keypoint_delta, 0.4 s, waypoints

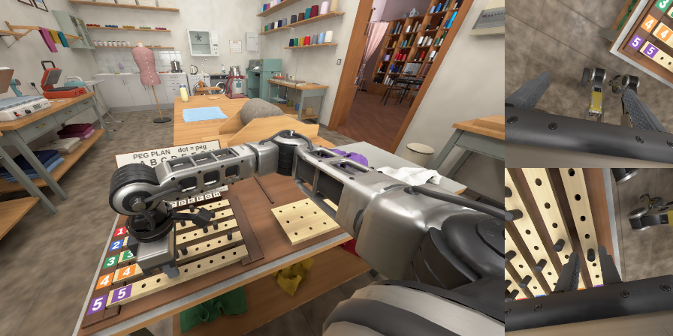R -170 370 192, 0 100 0, 36 0 -93, 28. L -357 256 14, 0 100 0, 81 0 59, 110. Base. Head -36 33. Camera 439, 0 55 84, 100 0 0

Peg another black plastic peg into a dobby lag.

R642491586500499500500499500 L501500500499500501499500501 B500500500
